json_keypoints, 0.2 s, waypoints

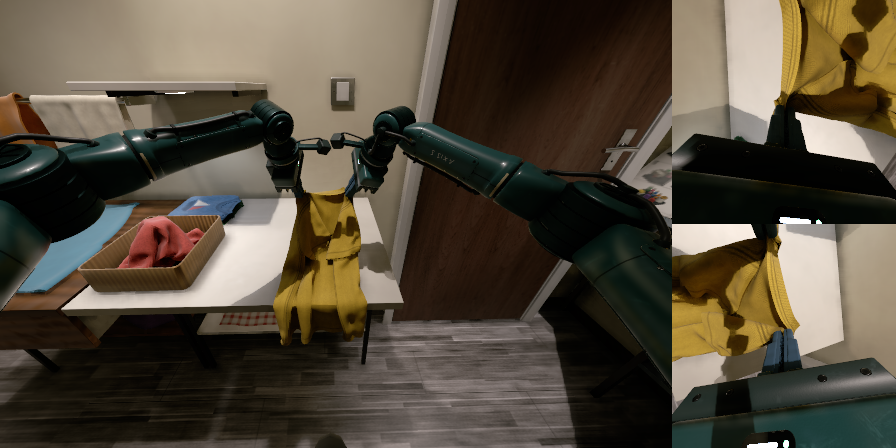R 663 -50 195, 48 33 -81, 85 5 52, 3. L 664 84 195, 51 -10 -85, -85 8 -52, 3. Base. Head -1 31. Camera 119 -2 427, 85 -2 -52, -2 -100 0
{"right": {"points": [605.6, -89.2, 293.0, 653.3, -50.3, 189.4, 672.7, -49.1, 201.3]}, "left": {"points": [602.3, 95.7, 297.1, 654.0, 84.8, 188.8, 673.2, 83.0, 200.5]}, "base": [0.0, 0.0, 0.000], "head": [-0.020, 0.548]}

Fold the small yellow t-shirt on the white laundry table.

{"right": {"points": [618.5, -89.4, 282.6, 666.2, -50.5, 179.0, 684.0, -49.4, 189.8]}, "left": {"points": [615.3, 95.4, 286.3, 666.0, 84.5, 177.6, 683.6, 82.8, 187.9]}, "base": [0.3, 0.0, 0.000]}
